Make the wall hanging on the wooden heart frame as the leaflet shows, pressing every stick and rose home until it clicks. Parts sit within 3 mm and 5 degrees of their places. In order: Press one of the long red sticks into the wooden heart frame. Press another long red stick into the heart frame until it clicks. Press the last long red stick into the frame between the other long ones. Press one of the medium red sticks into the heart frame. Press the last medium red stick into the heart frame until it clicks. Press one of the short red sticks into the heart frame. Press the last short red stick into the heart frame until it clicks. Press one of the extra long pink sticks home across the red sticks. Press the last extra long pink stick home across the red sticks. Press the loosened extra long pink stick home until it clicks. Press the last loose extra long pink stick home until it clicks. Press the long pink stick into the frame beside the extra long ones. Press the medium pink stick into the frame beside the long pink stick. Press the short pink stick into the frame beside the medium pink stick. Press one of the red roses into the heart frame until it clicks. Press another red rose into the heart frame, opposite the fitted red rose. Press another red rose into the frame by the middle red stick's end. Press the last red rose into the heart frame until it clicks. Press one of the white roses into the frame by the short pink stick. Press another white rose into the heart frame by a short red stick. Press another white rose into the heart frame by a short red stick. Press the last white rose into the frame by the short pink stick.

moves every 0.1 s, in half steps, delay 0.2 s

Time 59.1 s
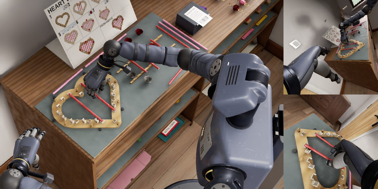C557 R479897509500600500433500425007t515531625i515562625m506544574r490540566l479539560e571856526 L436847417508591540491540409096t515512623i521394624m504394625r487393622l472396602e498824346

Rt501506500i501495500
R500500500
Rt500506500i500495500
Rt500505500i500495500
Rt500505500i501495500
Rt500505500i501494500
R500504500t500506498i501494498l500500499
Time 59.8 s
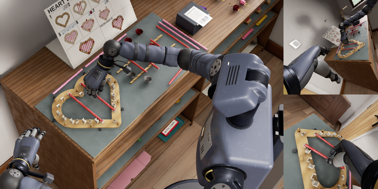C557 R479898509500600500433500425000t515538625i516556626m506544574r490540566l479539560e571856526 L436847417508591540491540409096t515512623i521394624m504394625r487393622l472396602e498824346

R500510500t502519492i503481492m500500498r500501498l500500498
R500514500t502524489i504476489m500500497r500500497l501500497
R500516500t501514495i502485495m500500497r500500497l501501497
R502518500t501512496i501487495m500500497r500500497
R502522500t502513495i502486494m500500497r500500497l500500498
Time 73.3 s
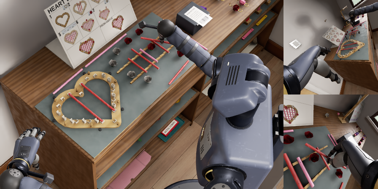C557 R548892579500600500513500599000t515538624i516556626m506544571r490540563l478539557e610869513 L436847417508591540491540409096t515512623i521394624m504394625r487393622l472396602e498824346

R468500460500464502500i500499500e522494499
R468500460500464502500t500501500
R469498463500464500500t499502501i500497501m500500503r500500503l501500503
R482500475500476500500t499502501
R493500491t500503500m500500503
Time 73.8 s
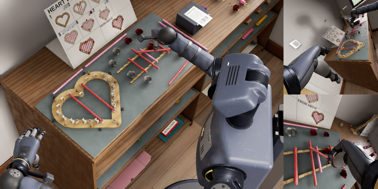C557 R539892568500600501479499598000t516540624i516554625m506544571r490540563l478539557e615868512 L436847417508591540491540409096t515512623i521394624m504394625r487393622l472396602e498824346

Ri501496499m500500501r499500500l500501500
R500500500500500500500t501504499i501496499m500500499r500500498l500500498
Rt500503499m500500498l500500498
Rm500500497r500500498l500500498
Rt500504499i500496499
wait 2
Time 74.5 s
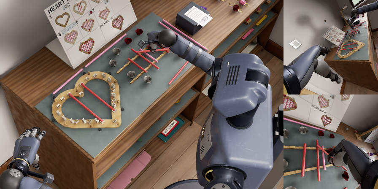C557 R537892566500600501472499596000t515540625i516552626m507544571r490540563l479539557e616867512 L436847417508591540491540409096t515512623i521394624m504394625r487393622l472396602e498824346

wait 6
Rt500503499
hold
hold
Ri501497499
hold
hold
R509500507500506500500t500503499i500498499
R520500515500514500500t500498499i499502500m500500501r500500501l500500501
R536492526498520500500t500493499i499508500m500500503r500500502l500500502
R547486534498522500500t500491500i499510500
R534498528500516500500i499508500r500500502
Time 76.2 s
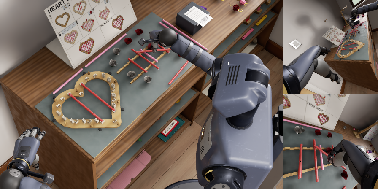C557 R540892568500600500478500598000t515540624i516553626m506544571r490540564l478539558e616868512 L436847417508591540491540409096t515512623i521394624m504394625r487393622l472396602e498824346

R512514516500508500500i499504500
R501514508t500499500
R497506504
hold
hold
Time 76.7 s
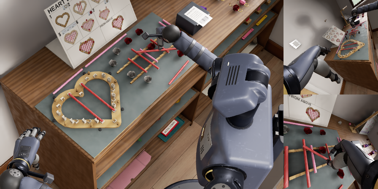C557 R546893574500600500488500599006t515532624i515562626m507544574r490540566l478539559e617868511 L436847417508591540491540409096t515512623i521394624m504394625r487393622l472396602e498824346

hold
R500514498
R500526498
R500530498500498500500
R500524498
R502516498
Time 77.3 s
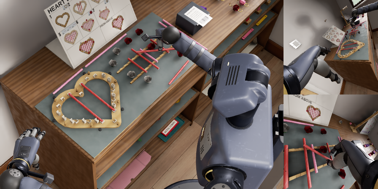C557 R546896573500600500488500599006t515532624i515562626m507544574r490540566l478539559e617869510 L436847417508591540491540409096t515512623i521394624m504394625r487393622l472396602e498824346

hold
hold
hold
Rt500505500i501495500
hold
Rt500505500i501494500
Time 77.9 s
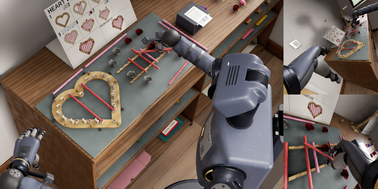C557 R546899573500600500487500599005t515533624i515561626m507544574r490540566l478539559e618869509 L436847417508591540491540409096t515512623i521394624m504394625r487393622l472396602e498824346

Rt500504500i500494500
Rt501504499i501494498
Rt501514495i502486494m500500498r500501498l501500498
Rt503523490i505478489m500500497r500500497
Rt503525489i505477489m500500497l501500497
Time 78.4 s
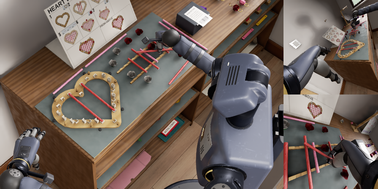C557 R546899573500600500487500599000t515536625i516556626m507544574r490540566l478539559e617869509 L436847417508591540491540409096t515512623i521394624m504394625r487393622l472396602e498824346

R500498502t503525489i505476488m500500497r500500497
R498494502m500500497r500500497l501500498
R496484501t503524490m500500497r500500497l500500498
R493474495m500500497r500500497l500500498
R486474486500492500500
